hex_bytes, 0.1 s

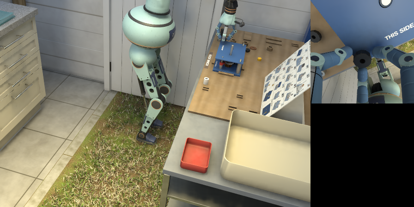R 449 801 1747, -1 100 0, -97 -1 -23, 37, tips 0 -26 147, 23 13 146, -23 14 147. Base. Camera 1755, 5 59 80, 100 -8 0

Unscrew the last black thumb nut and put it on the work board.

800800800800800800CF6800800800800800800800800800800800800
